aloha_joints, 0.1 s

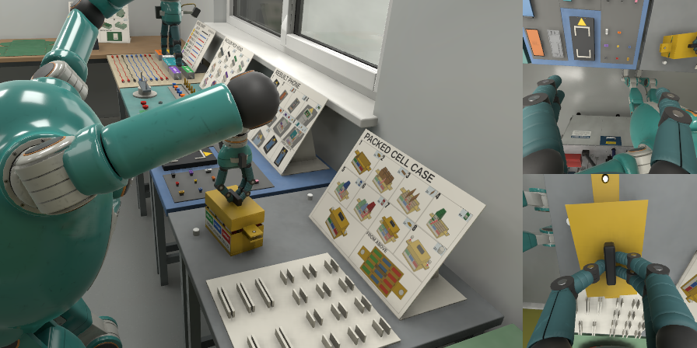R joints 128 38 -102 100 109 -66 72, 441 6 122, 1 0 -100, 99 16 0, 7, tips 0 -12 145, 12 12 147, -12 13 147. L joints 141 98 -82 104 -58 116 -48, 371 356 404, 0 -1 -100, 0 -100 1, 126, tips 0 75 145, 12 -74 147, -12 -74 147. Torso joints 432. Base. Camera 114 -907 696, 35 81 -46, 92 -38 5
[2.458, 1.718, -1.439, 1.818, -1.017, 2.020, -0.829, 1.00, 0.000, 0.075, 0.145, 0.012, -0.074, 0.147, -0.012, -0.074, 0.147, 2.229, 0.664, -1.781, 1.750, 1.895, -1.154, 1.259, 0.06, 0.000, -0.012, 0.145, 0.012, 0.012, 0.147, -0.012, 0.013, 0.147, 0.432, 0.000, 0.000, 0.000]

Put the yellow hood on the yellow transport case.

[2.457, 1.718, -1.439, 1.819, -1.016, 2.020, -0.829, 1.00, 0.000, 0.075, 0.145, 0.012, -0.074, 0.147, -0.012, -0.074, 0.147, 2.217, 0.658, -1.786, 1.750, 1.881, -1.145, 1.265, 0.00, 0.000, 0.018, 0.126, 0.012, -0.012, 0.134, -0.012, -0.011, 0.135, 0.432, 0.000, 0.000, 0.000]
